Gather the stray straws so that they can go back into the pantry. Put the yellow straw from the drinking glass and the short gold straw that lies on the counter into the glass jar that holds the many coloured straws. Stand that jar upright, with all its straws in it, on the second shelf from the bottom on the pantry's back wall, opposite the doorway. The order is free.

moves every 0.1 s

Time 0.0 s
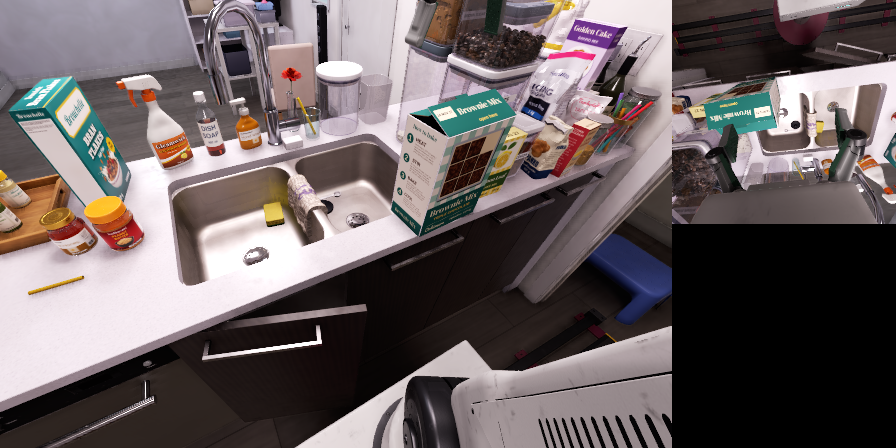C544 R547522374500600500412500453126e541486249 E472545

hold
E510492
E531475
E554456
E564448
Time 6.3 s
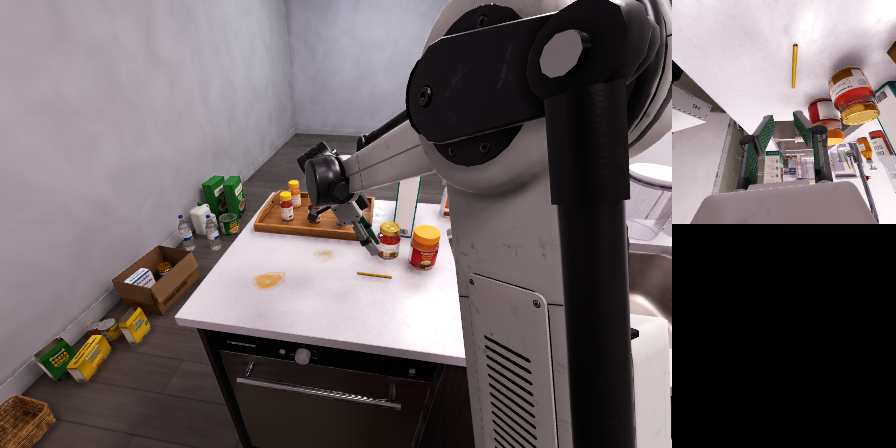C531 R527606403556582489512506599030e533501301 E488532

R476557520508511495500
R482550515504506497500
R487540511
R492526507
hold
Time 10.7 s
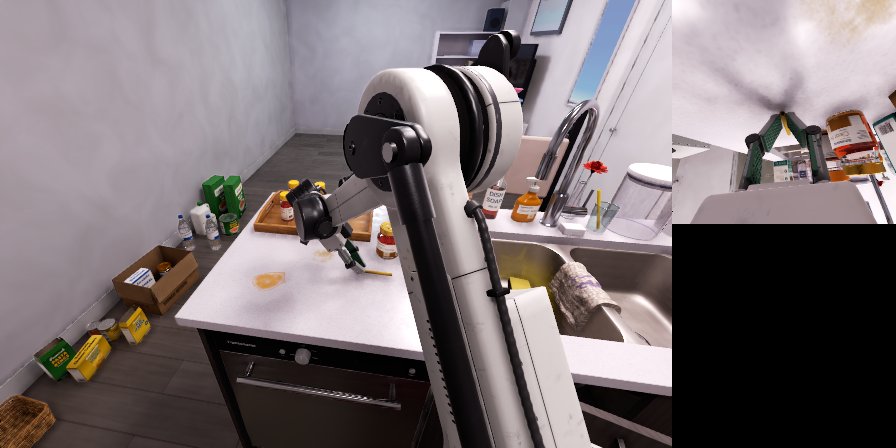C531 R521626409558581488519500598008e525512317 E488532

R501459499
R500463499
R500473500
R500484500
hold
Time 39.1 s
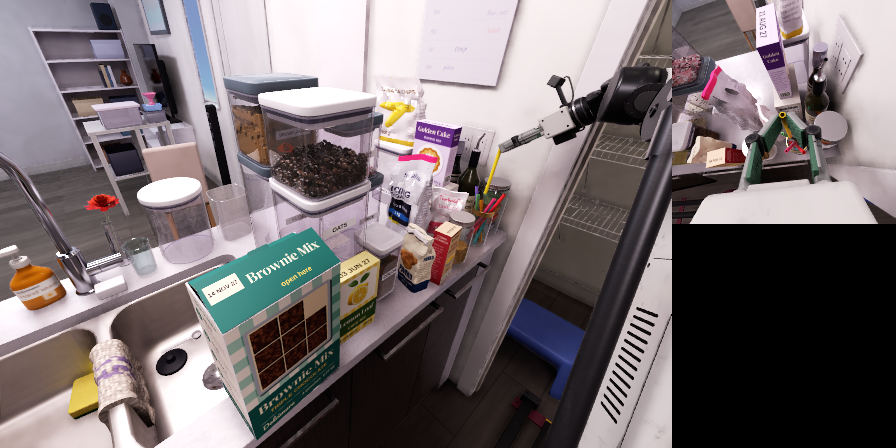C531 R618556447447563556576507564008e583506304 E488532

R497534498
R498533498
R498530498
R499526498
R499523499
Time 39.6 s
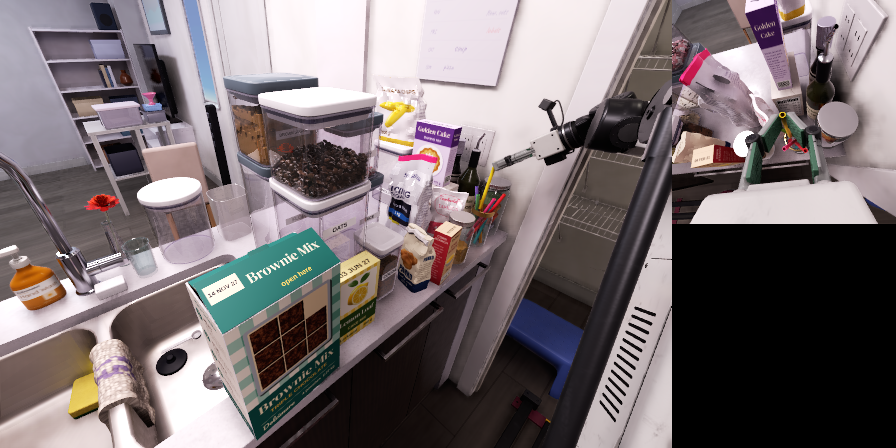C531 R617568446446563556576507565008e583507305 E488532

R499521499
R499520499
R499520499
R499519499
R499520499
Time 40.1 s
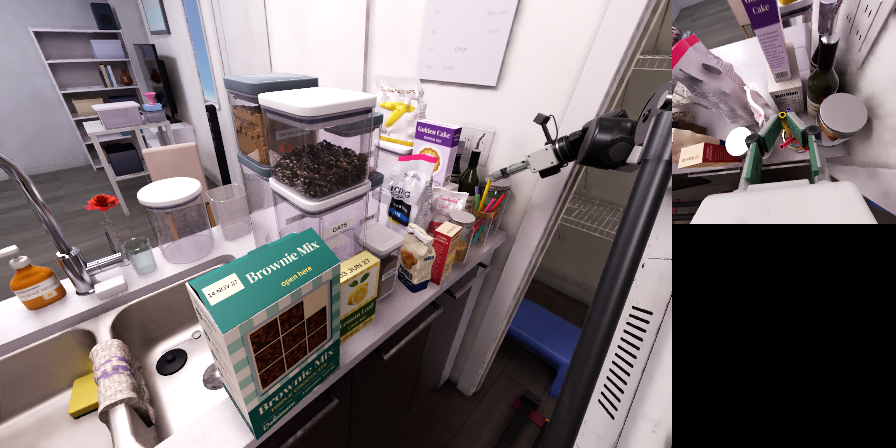C531 R617576446446563556576507565008e584508306 E488532

R499519499
R499520499
R499519499
R499518499
hold
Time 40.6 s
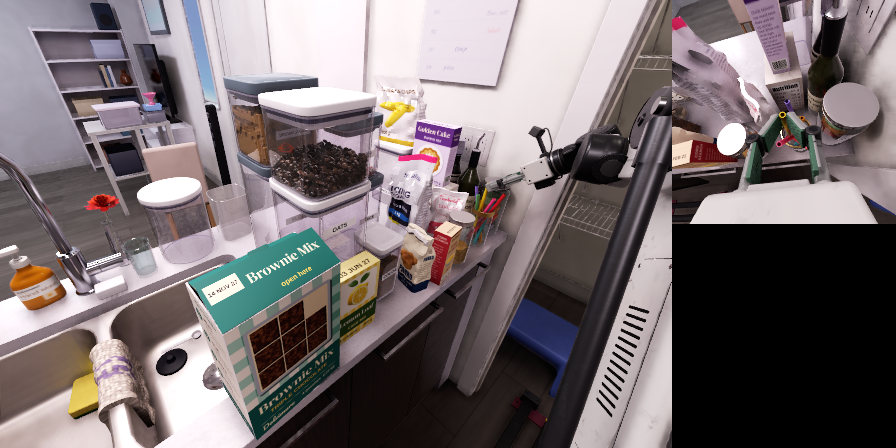C531 R617583445446563556576507564008e584509307 E488532

R500507500
hold
hold
hold
hold
R500500500500500500508
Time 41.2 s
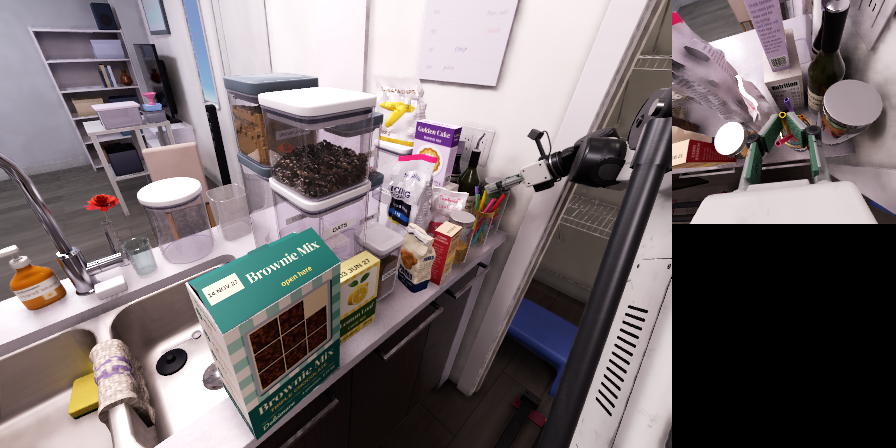C531 R617585445446563556576507565008e585509308 E488532

hold
hold
hold
hold
hold
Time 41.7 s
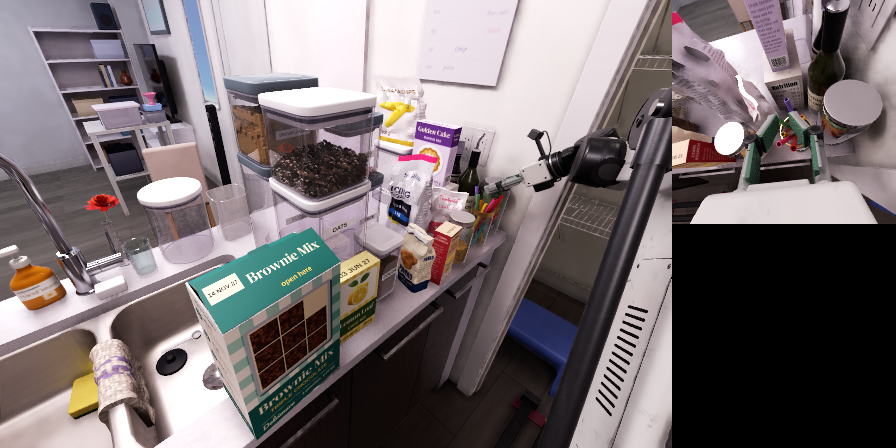C531 R617585445446563556576507565017e585509308 E488532

R501495500
R501486499
R507478495
R515474486
R524476477
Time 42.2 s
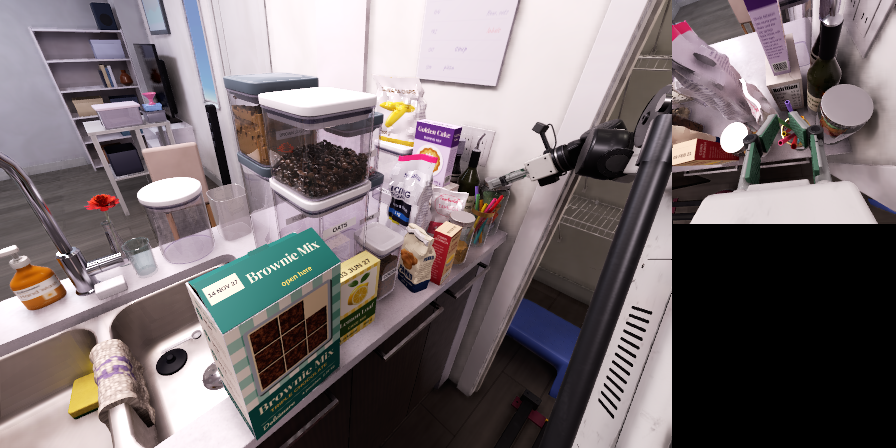C531 R618579444446563556576507565017e585508306 E488532

R530482470
R529489469
R525494474
R518497481
R510498489
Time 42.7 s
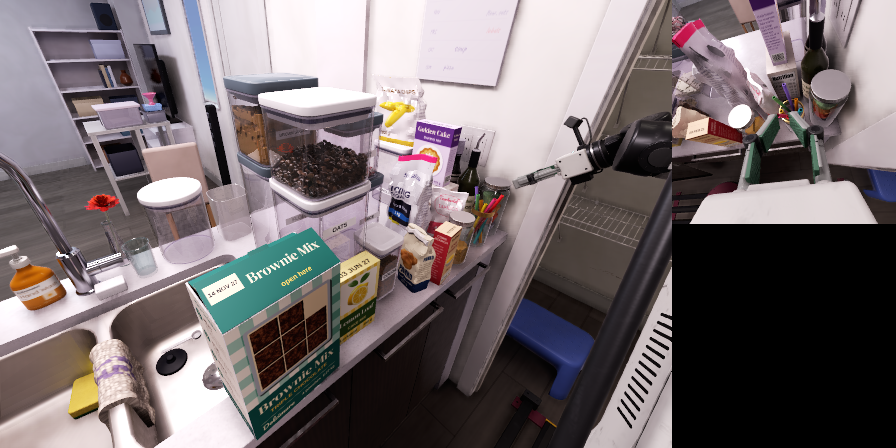C531 R629574433446563556576507564017e586505300 E488532

hold
R502500498
hold
hold
hold
R498506500502504500540
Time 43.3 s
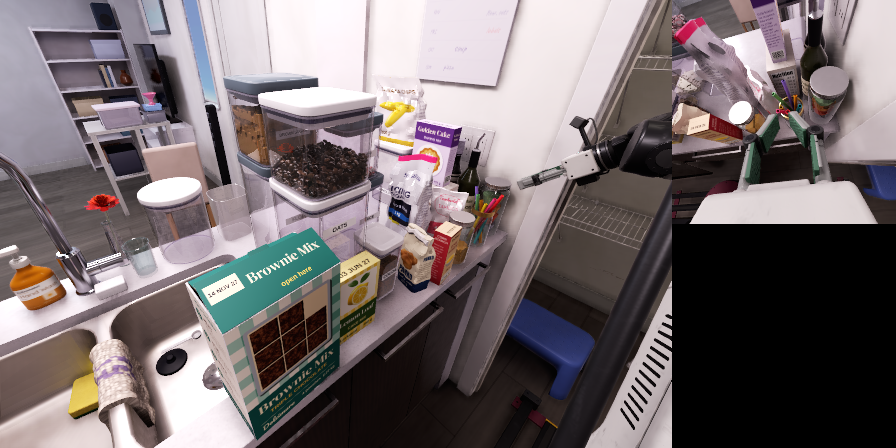C531 R630574432446563556576507565017e587505300 E488532

R495512501503508500540
R493517501505512500540
R491520501506514500540
R491522500506515500540
R491523500506515500531
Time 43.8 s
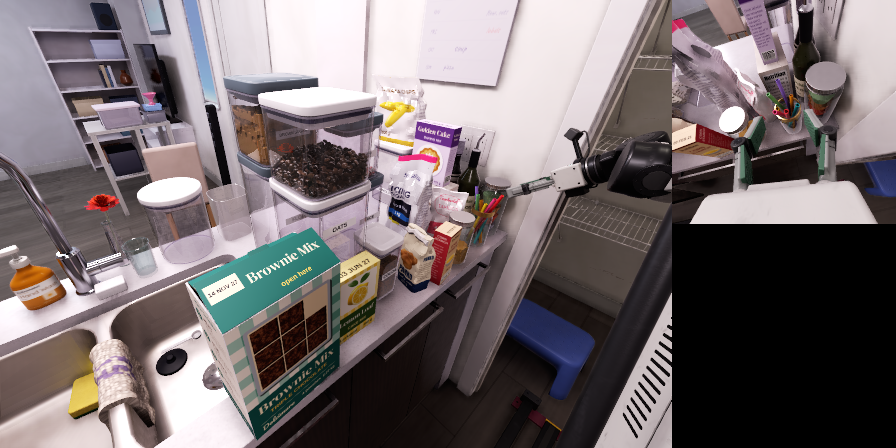C531 R628579432454560565584504555059e583502296 E488532

R491523500506516501500
R491523501506516501500
R491523501506516501500
R491523500506516500500
R492524500506516500500
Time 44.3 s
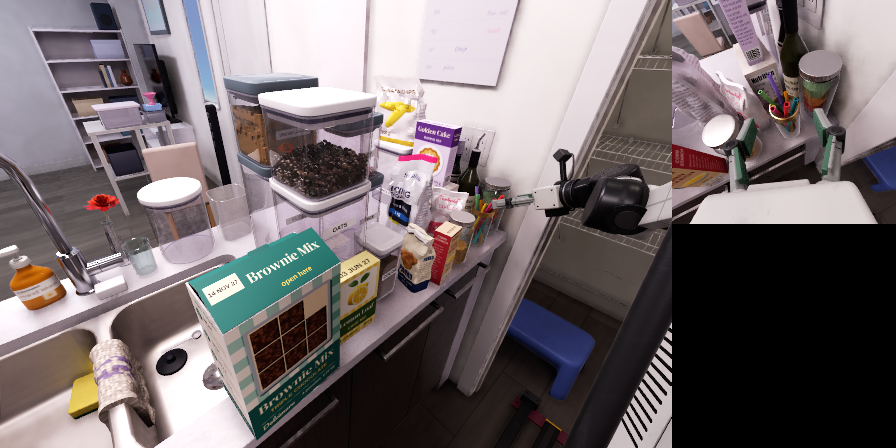C531 R624590433471553580594501534083e578500293 E488532

R491524501506515500500
R490525504506515500500
R491527508505514500500
R491527514504510500500
R492527520502507500500
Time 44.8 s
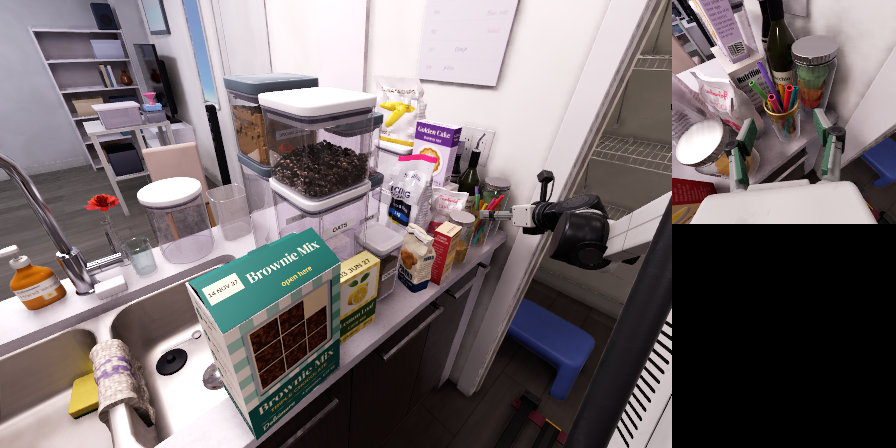C531 R620600435487546588599500515083e576500295 E488532

R494525524
R494522526
R496517525
R496513524500500500500
R497509522
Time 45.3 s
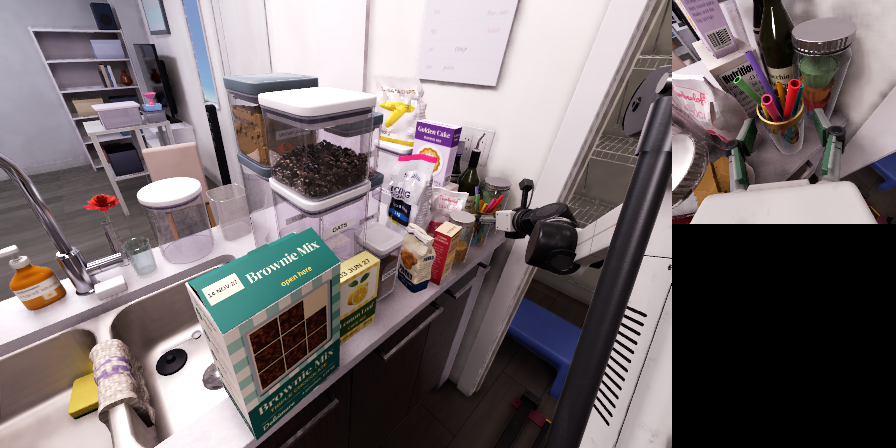C531 R618608444490545589599499512083e578505305 E488532

R498506519
R498504513
hold
hold
hold
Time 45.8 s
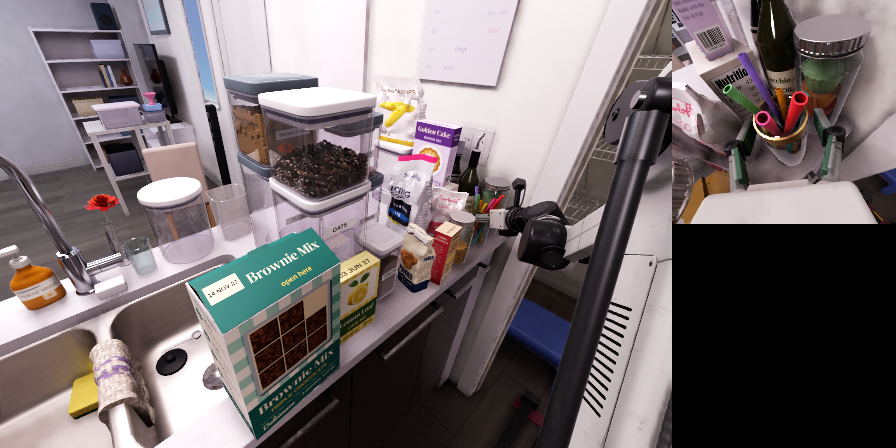C531 R618610449490545589599500512083e579508309 E488532

hold
R500500500500500500473
hold
hold
hold
hold
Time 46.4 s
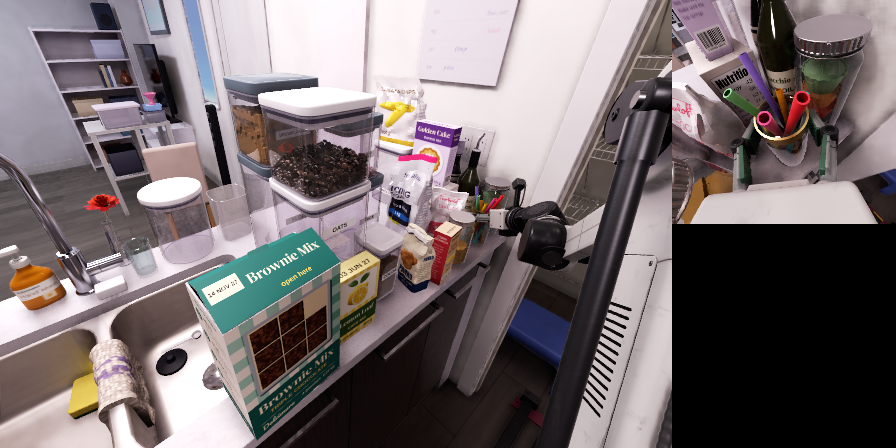C531 R618610449490545589599500512063e579508309 E488532

hold
hold
hold
R500500500500500500490
hold
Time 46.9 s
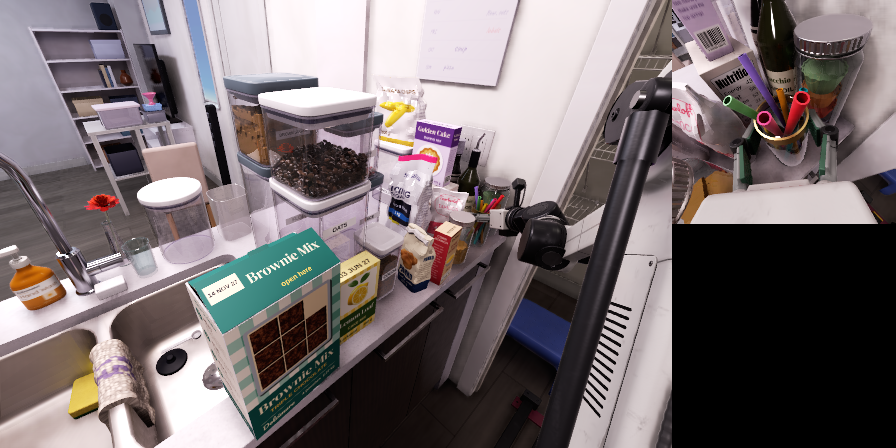C531 R618610449490545589599500512063e579508309 E488532

hold
hold
hold
hold
R500494500
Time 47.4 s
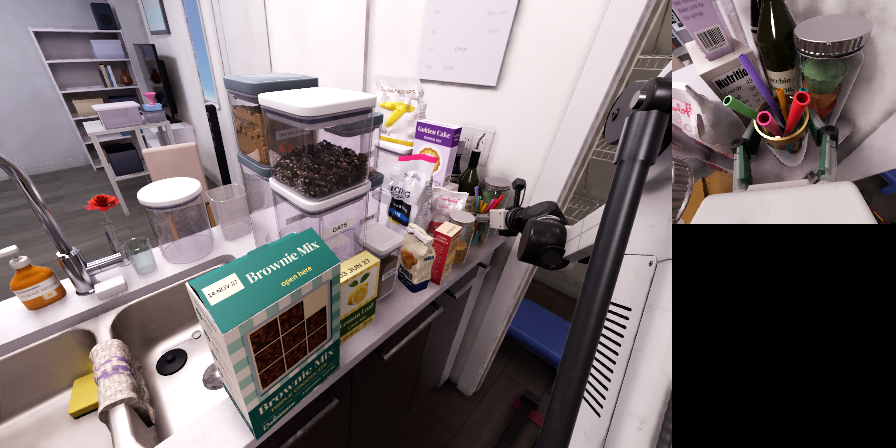C531 R618610449490545589599500512063e579508309 E488532

R501484499
R501469497
R502456495
R502444494
R502437494
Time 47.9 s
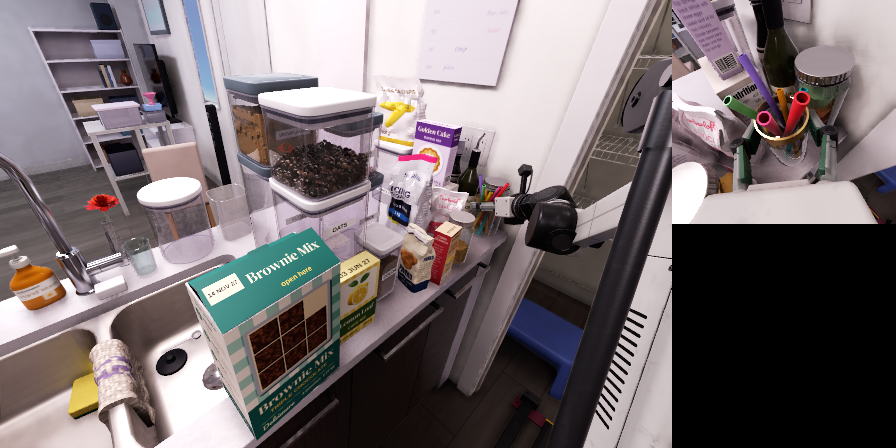C531 R618598448490546588599500512063e576503302 E488532

R503433490
R505433485501501500500
R509438475501503500500
R513445463501506500500
R516457452501508500500
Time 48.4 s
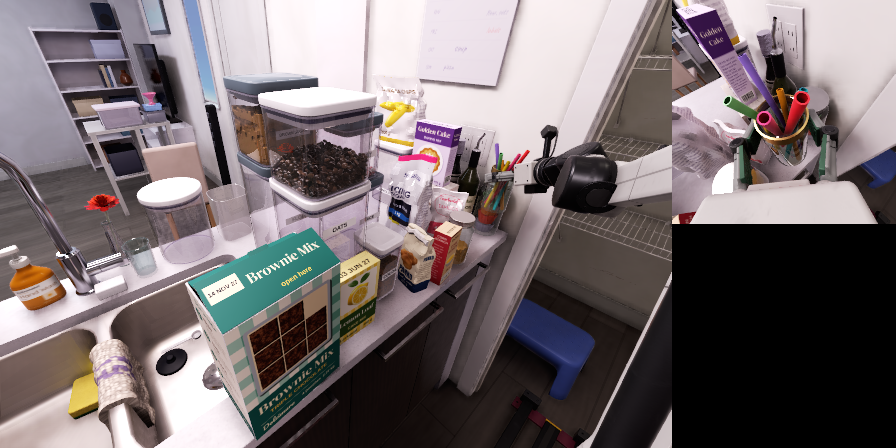C531 R621573441492546589600500509063e569495286 E488532

R518468443501509500500
R519478438501510500500
R520484437501511500500
R518487442500510500500
R515490453500508500500
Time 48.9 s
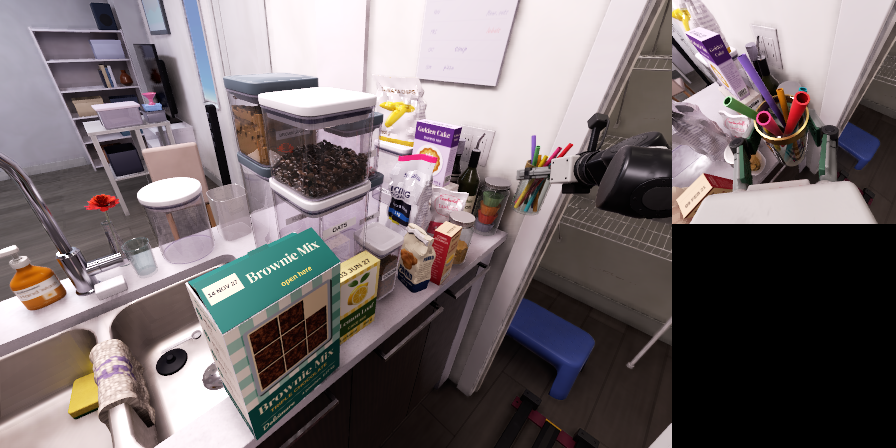C531 R628563418504545589600500496063e559490266 E488532

R511494468
R506497482500503500500
hold
R501499497
hold
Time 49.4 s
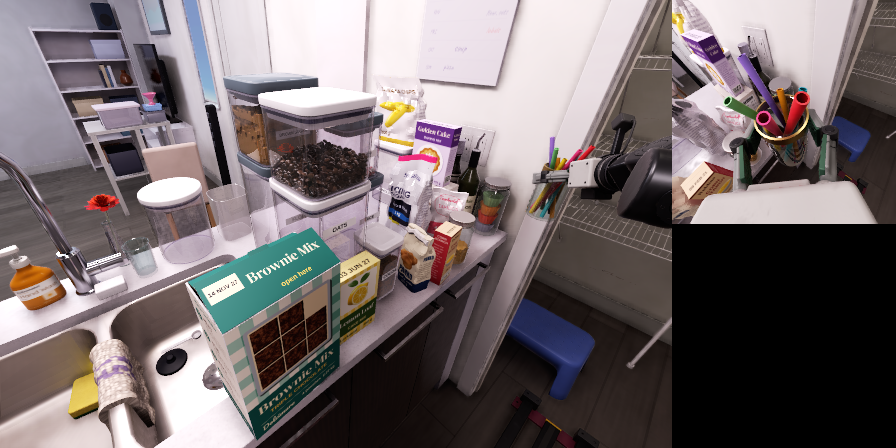C531 R631562409508545589600500491063e555489260 E488532

hold
B501497496
B506489484
B513476467
B519464451
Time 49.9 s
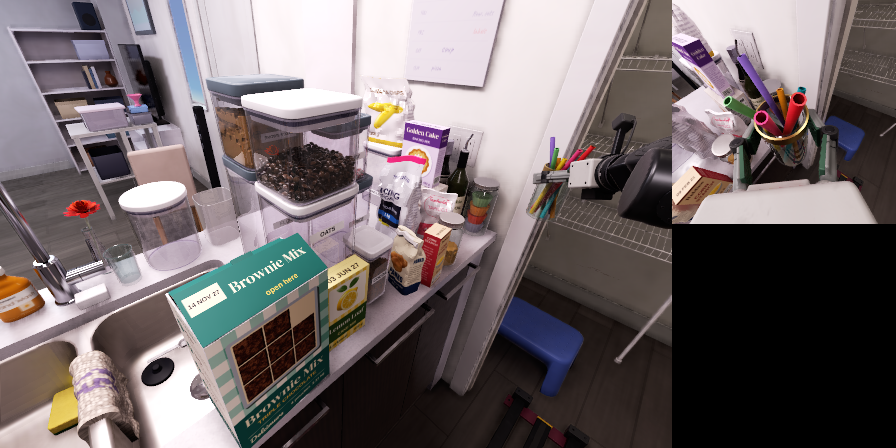C531 R631561409508545589600499491063e556489260 E488532

B526457440
B531454434
B533453432
B533458435
B530466444
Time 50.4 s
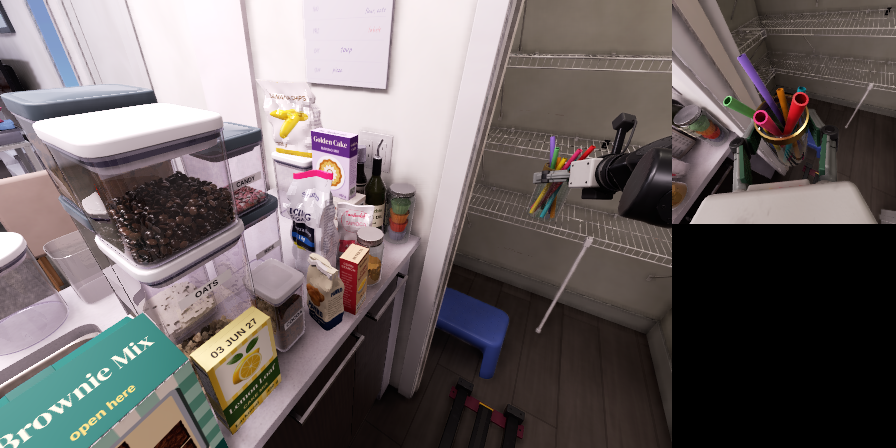C531 R631562409507545589600500492063e554489260 E488532

B524475458
B515486474
B506495490
B504497499
B508493500
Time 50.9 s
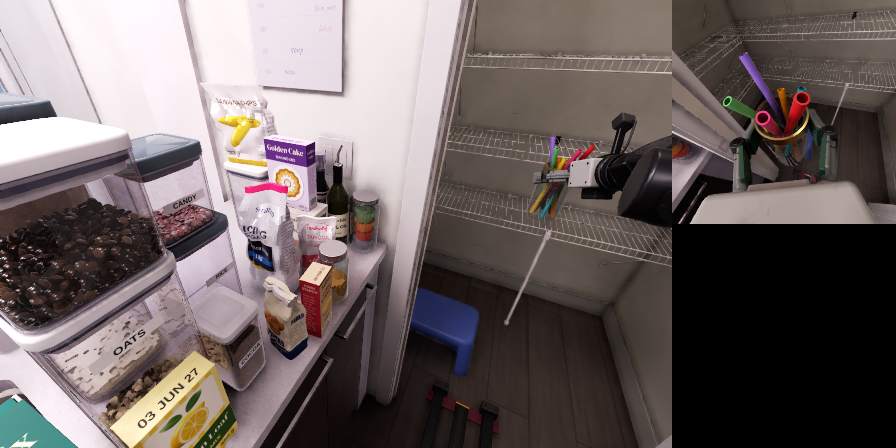C531 R631561409508545589600500491063e555489260 E488532

B515487497
B522481495
B528476494
B533472493
B537469492
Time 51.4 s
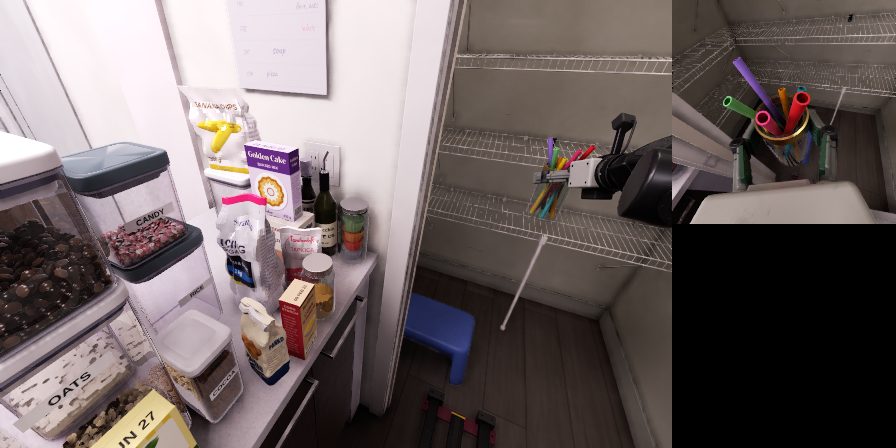C531 R631561409508545589600499491063e555489260 E488532

B542465491
B546462491
B549460490
B552458489
B555457489
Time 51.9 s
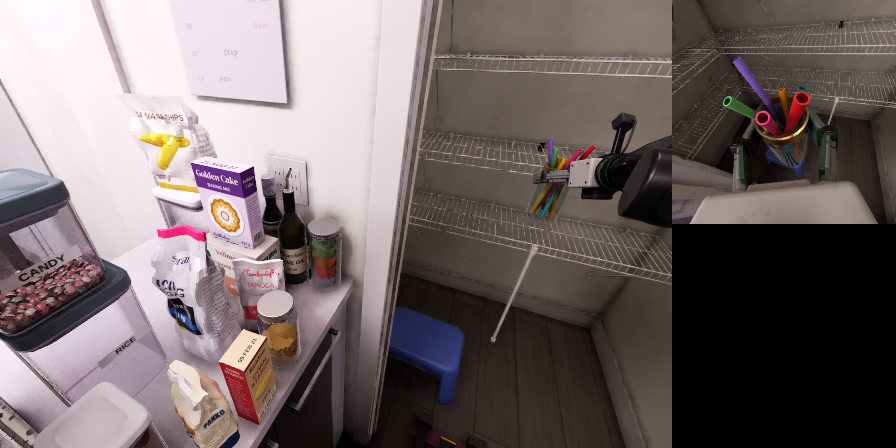C531 R631561409508545589600499491063e555489260 E488532

B557456489
B558456488
B558457488
B558457488
B557459489
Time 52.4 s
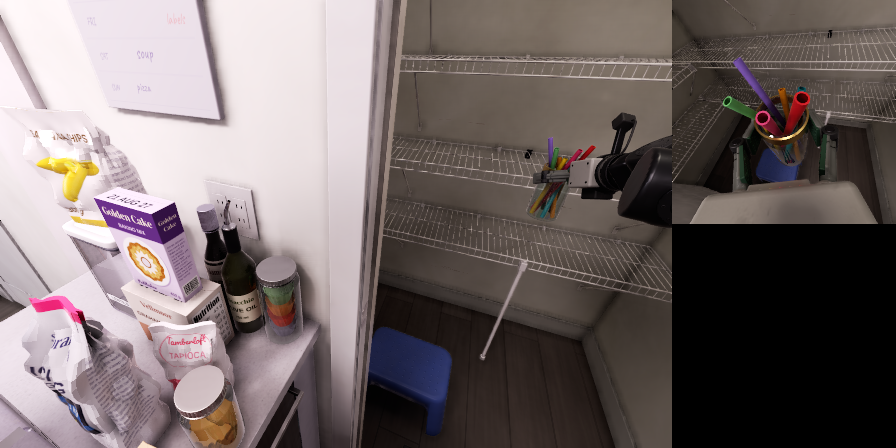C531 R631561409508545589600499491063e555489260 E488532

B556461489
B553463490
B550466490
B546469491
B542472492
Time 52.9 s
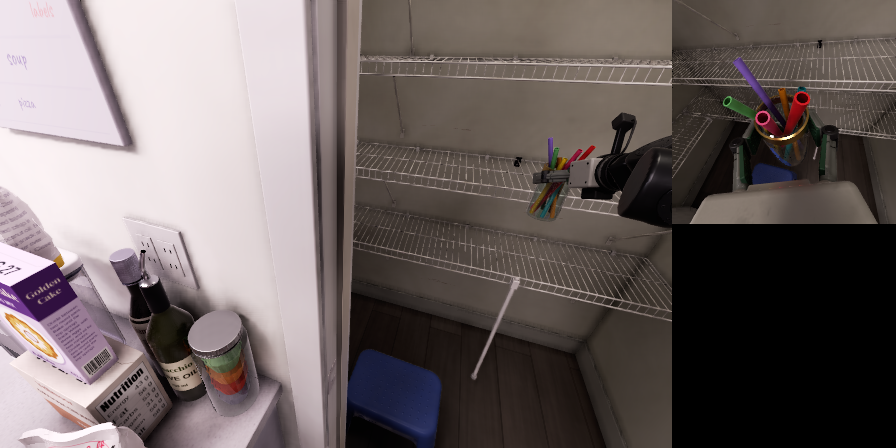C531 R631562409508545589600500491063e556489262 E488532

B537476493
B531480494
B525484495
B519488497
B512492498
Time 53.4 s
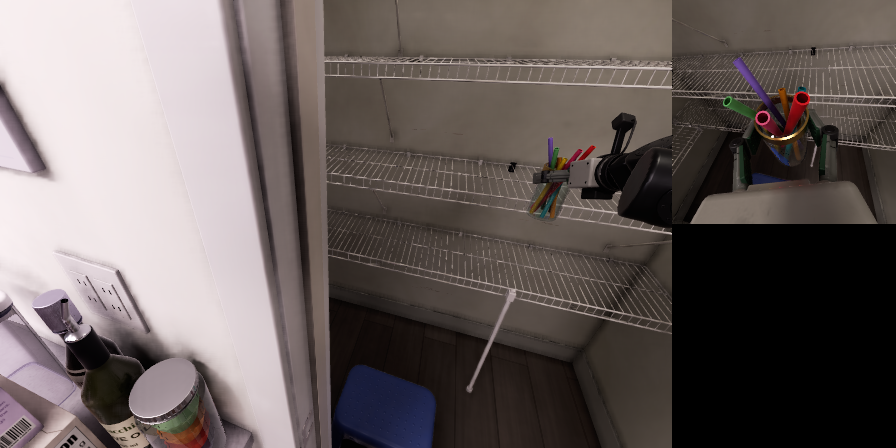C531 R631562409508545589600500491063e555489259 E488532

B506497499
hold
hold
hold
hold
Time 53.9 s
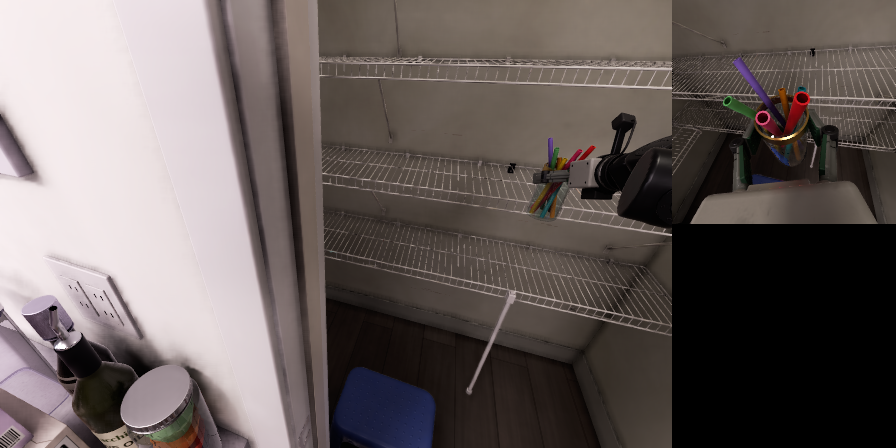C531 R631562409508545589600500491063e555489260 E488532

R504499512
R509499525
R515500541
R518500551
R521499556
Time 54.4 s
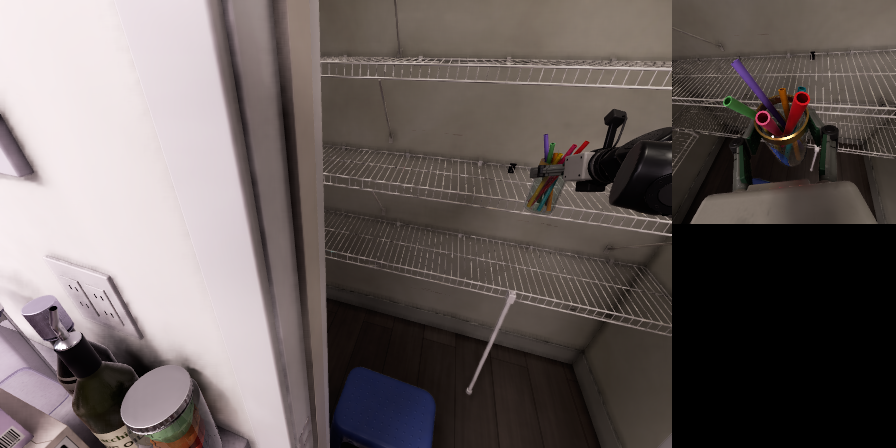C531 R635562420508545589600499491063e561490268 E488532

R521499560
R521499561
R522499560
R522499560
R522499560
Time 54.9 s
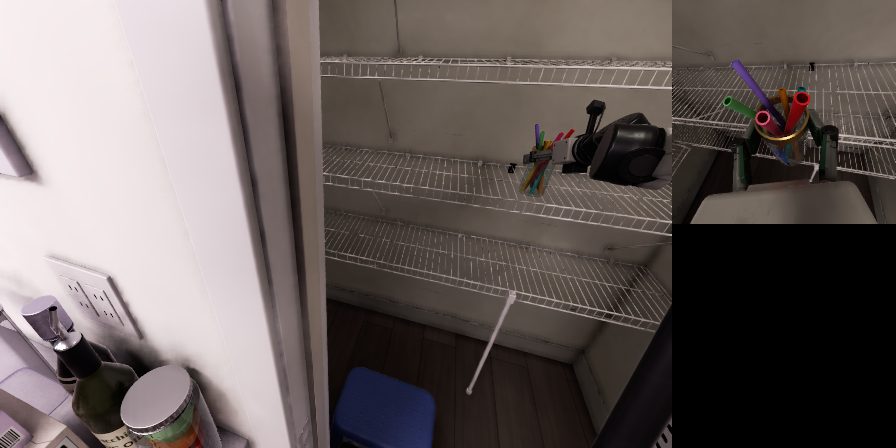C531 R643561443508545589600500491063e572496287 E488532

R522499561
R522500561
R522499560
R521500560
R519505556
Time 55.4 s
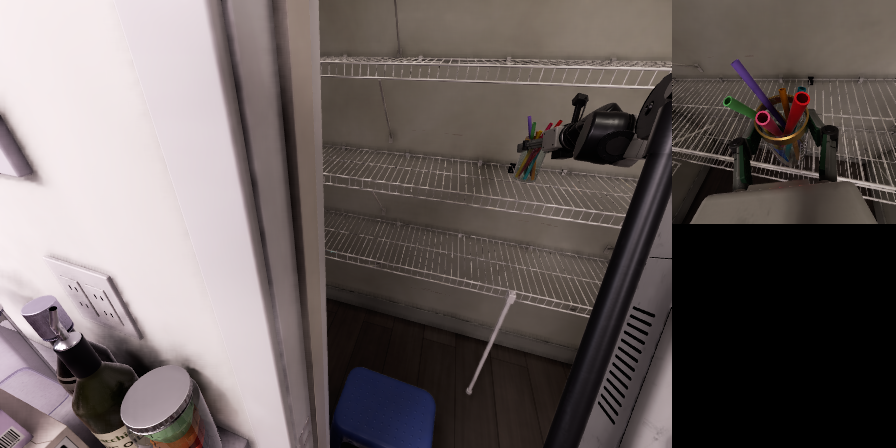C531 R652561468508545589600500492063e582507306 E488532

R518512550
R514520538
R510526525
R505528513
R502527506
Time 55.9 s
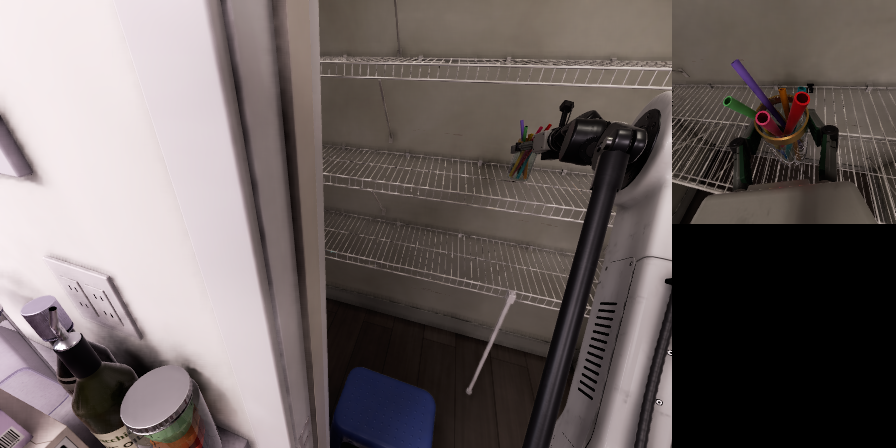C531 R657569482508545589600500491063e589518319 E488532

R501519502
hold
hold
hold
hold
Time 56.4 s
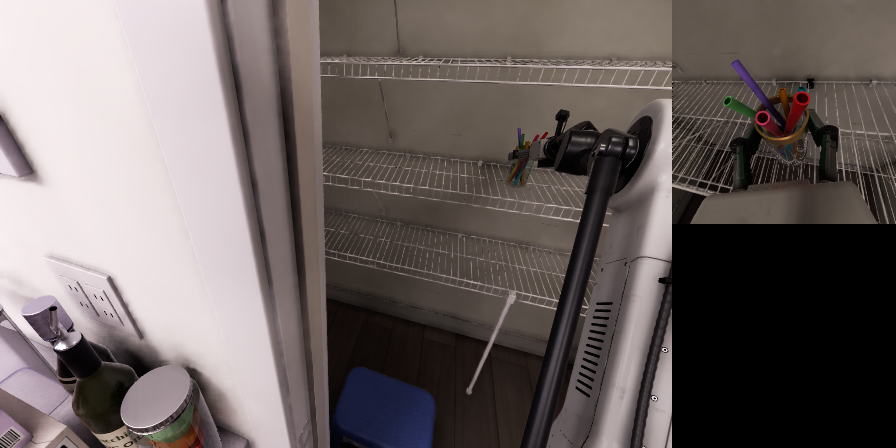C531 R657574483508545589600500491063e589520320 E488532

hold
R500501499
R500502499
R500504499
R500505500
R500506500
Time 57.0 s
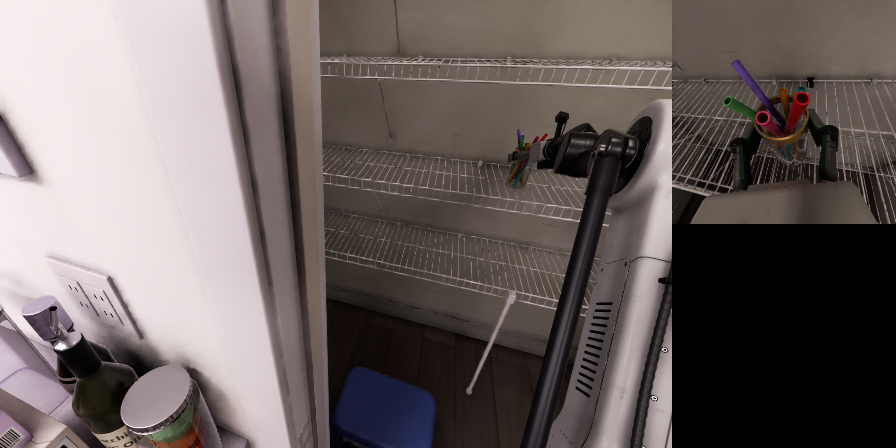C531 R657575483508545589600500491063e589520320 E488532

R500506500
R500505499
R500505499
R501505499
R500499500
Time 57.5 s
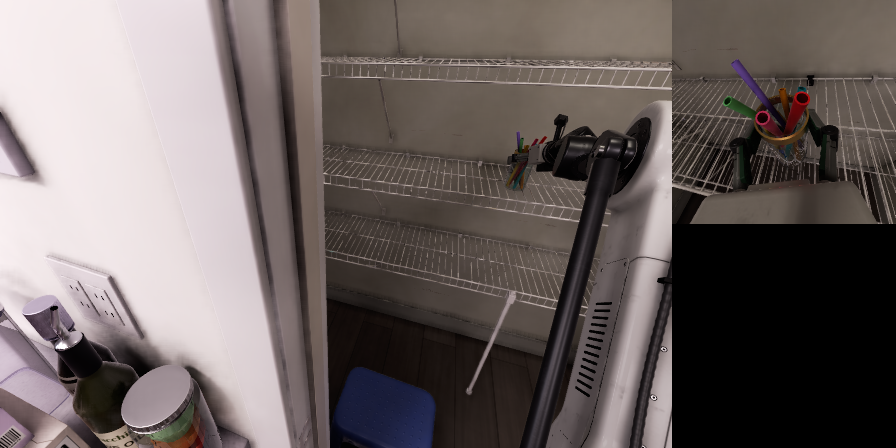C531 R658577483508545589600500491063e590520321 E488532

hold
hold
hold
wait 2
R500500500500500500528
hold
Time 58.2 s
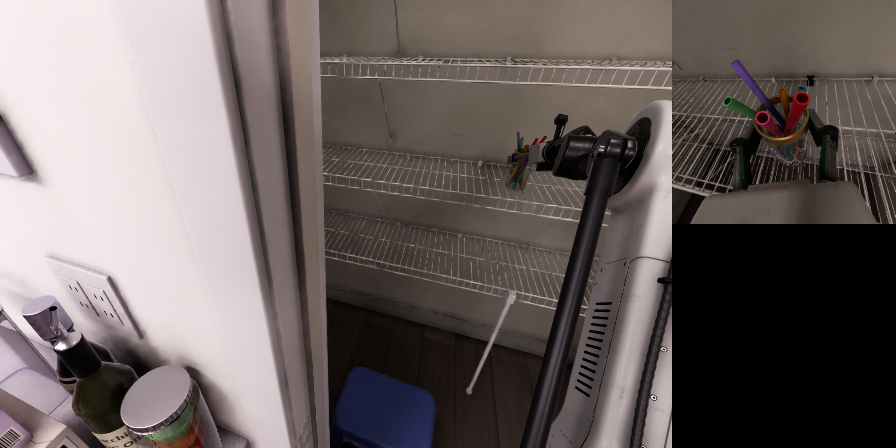C531 R657576483508545589600500491065e590520320 E488532

hold
hold
hold
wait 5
R500500496
R499499488
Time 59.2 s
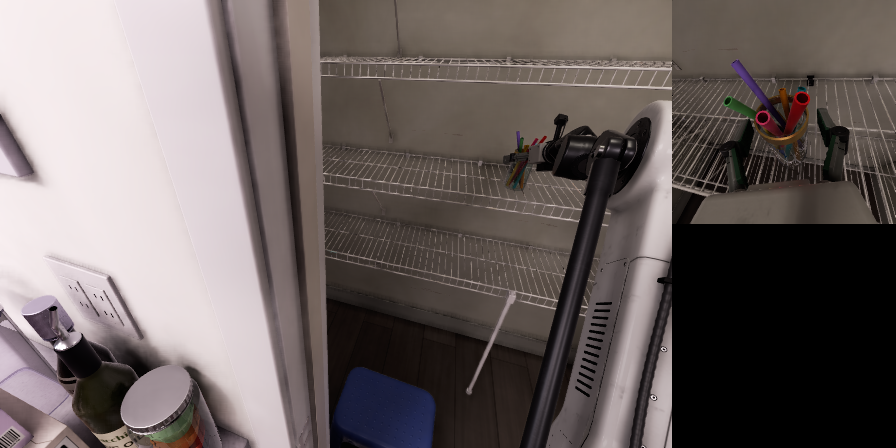C531 R657577483508545589600500491091e590520320 E488532

R498497478
R497495469
R497493462
R496490456
R496486450
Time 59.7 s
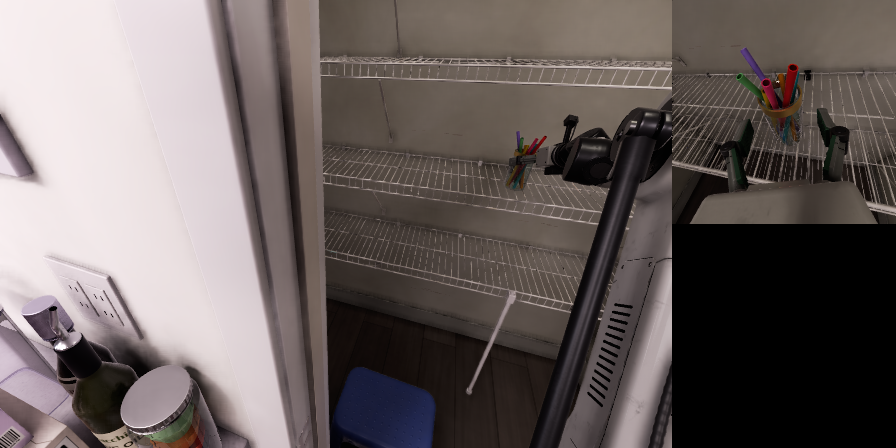C531 R656575471508545589600499491091e587512312 E488532

R495482445
R495480442
R495479442
R495481447
R496484456
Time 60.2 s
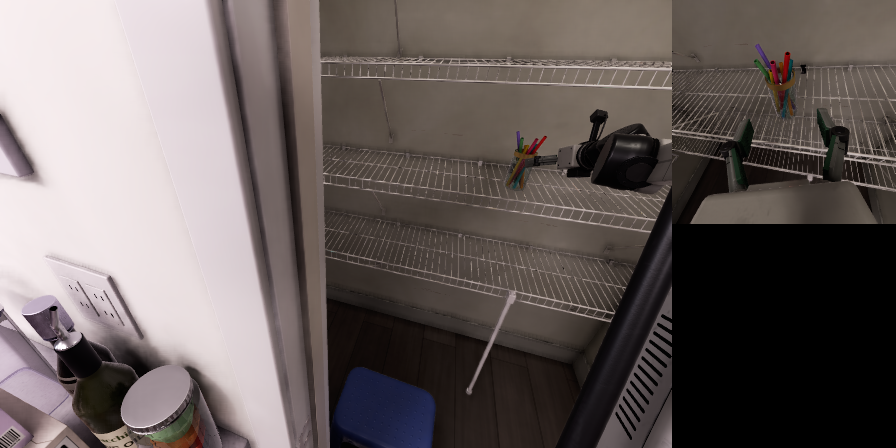C531 R655567449508545589600499491091e580501295 E488532

R497489468
R498493481
hold
hold
hold
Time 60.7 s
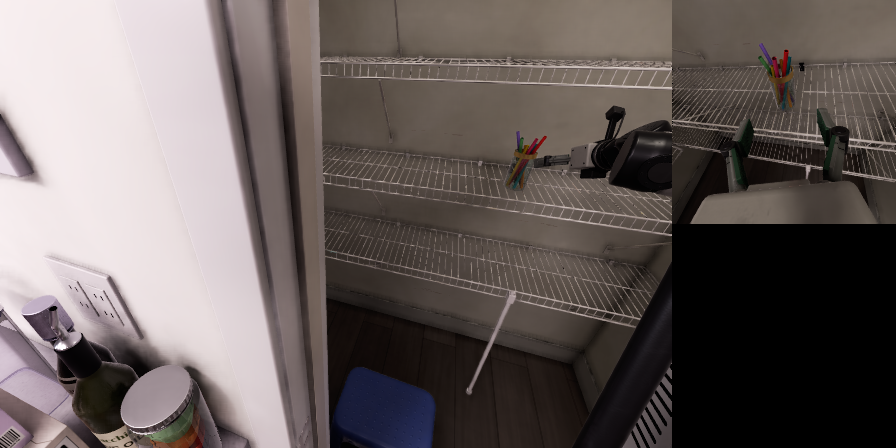C531 R654564441508545589600499491091e576498288 E488532

hold
hold
hold
hold
hold
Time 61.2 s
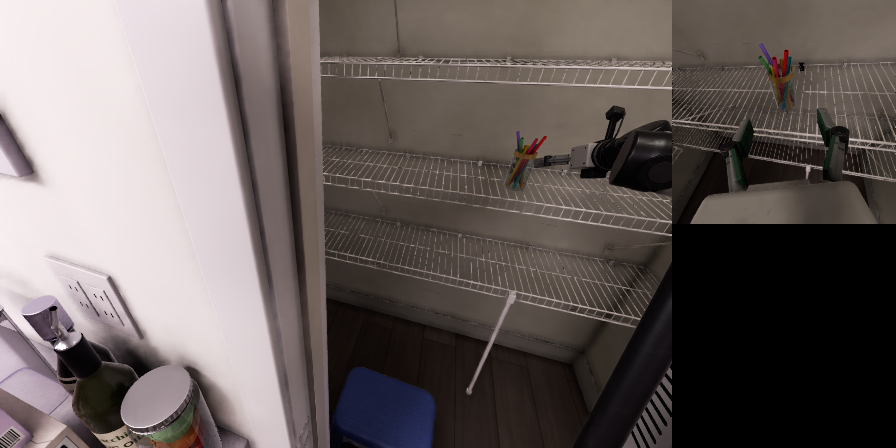C531 R654564441508545589600499491091e576498288 E488532

hold
hold
hold
hold
hold
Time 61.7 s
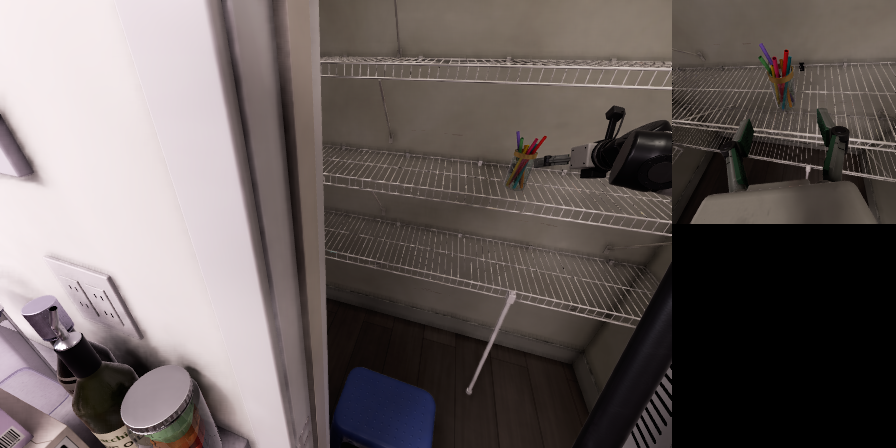C531 R654564441508545589600500491091e576498288 E488532

done
